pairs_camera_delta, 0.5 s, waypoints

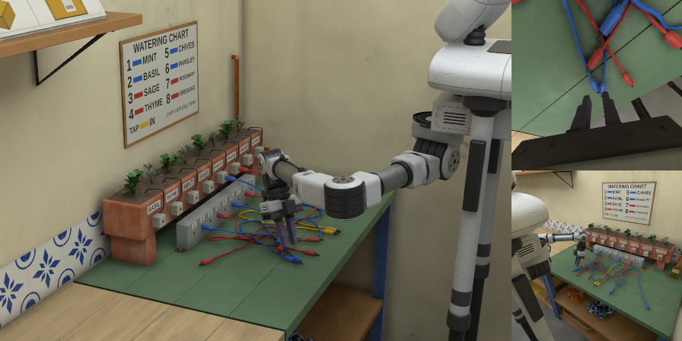R 91 194 2115, 21 98 4, 79 -20 58, 21. Base. Camera 928, 1 -95 -33

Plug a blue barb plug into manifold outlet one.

position x=-12 y=+22 z=+20 rotation rx=-0.1 ry=-3.5 rz=-0.7 grip=-4 | base forward=+0 left=+0 turn_left=+0.0
